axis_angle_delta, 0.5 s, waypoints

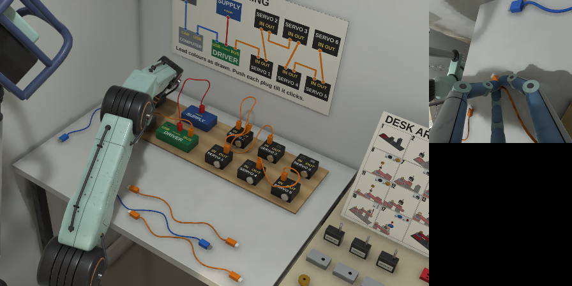R 412 259 36, -69 22 -69, 67 -18 -72, 7, tips 0 -10 139, 12 -2 144, -11 -3 144. Base. Camera -564 -673 1152, 66 40 -64, 56 -83 5

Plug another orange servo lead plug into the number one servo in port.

position: 0.2 -0.3 2.4; rotation: -0.28 -0.95 0.16 3.5; gripper: 1.3; thumb: 0.0 0.8 -0.5; index: -3.0 -0.6 -2.1; middle: 3.0 -0.6 -2.2
base: 0.0 0.0 0.0
